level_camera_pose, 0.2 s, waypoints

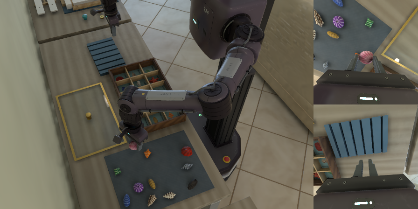R -228 1067 1331, 0 100 0, -37 0 93, 16. L -86 1094 657, 0 100 0, -75 0 66, 43. Base. Camera 1198, 0 79 62, 100 0 0
R443767583500600500463500593016 L479773414500600500425500566043 B500500500

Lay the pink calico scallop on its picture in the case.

R443767583499600500463500593016 L478773422500600500406500534042 B500501500
